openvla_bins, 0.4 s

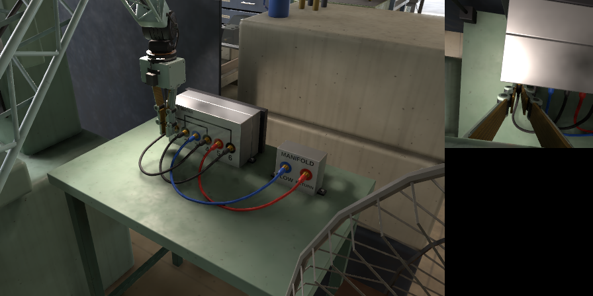R -186 -66 1276, -1 87 50, 82 29 -49, 14. Base. Camera 675, 1 -86 -51

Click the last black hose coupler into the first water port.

136 123 137 129 128 128 0 128 128 128
